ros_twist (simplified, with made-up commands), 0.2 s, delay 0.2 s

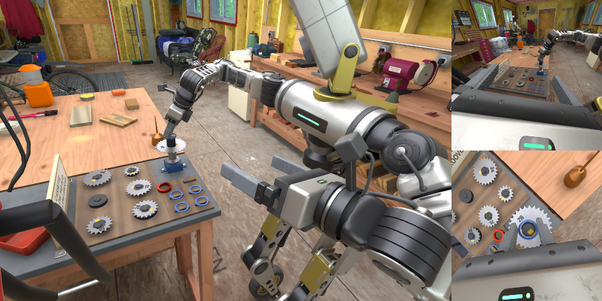R 380 -373 146, 37 -26 -89, -58 -81 0, 39. L 374 155 325, 23 -97 -7, -94 -20 -27, 110. Base. Camera 573 421 549, -41 -76 -51, -89 46 2

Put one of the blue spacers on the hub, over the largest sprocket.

right_twist: {linear: {x: -0.002, y: 0.000, z: -0.058}, angular: {x: 0.00, y: 0.00, z: 0.00}}
right_gripper: {position: 0.036}
left_twist: {linear: {x: 0.000, y: 0.000, z: 0.000}, angular: {x: 0.00, y: 0.00, z: 0.00}}
left_gripper: {position: 0.110}
cmd_vel: {linear: {x: 0.000, y: 0.000}, angular: {z: 0.00}}
